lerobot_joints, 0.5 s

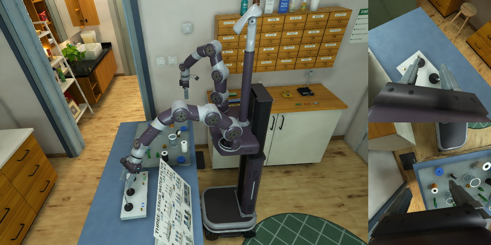R joints 37 -1 7 124 0 49 -37, 300 -370 302, 0 0 -100, 0 100 0, 94. L joints 8 45 15 74 -61 23 -92, 658 343 189, 46 43 -78, 68 -73 0, 52. Torso joints 803. Base. Camera 308 1108 1111, 1 -81 -59, -100 3 -6
{"right_j1.pos": 36.9, "right_j2.pos": -0.5, "right_j3.pos": 6.7, "right_j4.pos": 124.1, "right_j5.pos": 0.1, "right_j6.pos": 48.8, "right_j7.pos": -37.0, "right_grip.pos": 100, "left_j1.pos": 8.4, "left_j2.pos": 44.9, "left_j3.pos": 15.3, "left_j4.pos": 73.8, "left_j5.pos": -61.5, "left_j6.pos": 23.4, "left_j7.pos": -91.9, "left_grip.pos": 55, "t1.pos": 803.0, "forward.pos": 0.0, "left.pos": 0.0, "turn_left.pos": 0.0}

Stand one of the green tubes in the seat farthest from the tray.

{"right_j1.pos": 36.8, "right_j2.pos": -0.6, "right_j3.pos": 6.7, "right_j4.pos": 124.1, "right_j5.pos": 0.2, "right_j6.pos": 48.8, "right_j7.pos": -37.0, "right_grip.pos": 100, "left_j1.pos": -3.4, "left_j2.pos": 34.7, "left_j3.pos": 24.7, "left_j4.pos": 80.1, "left_j5.pos": -74.0, "left_j6.pos": 19.7, "left_j7.pos": -80.9, "left_grip.pos": 45, "t1.pos": 803.0, "forward.pos": 0.2, "left.pos": -0.2, "turn_left.pos": 0.0}
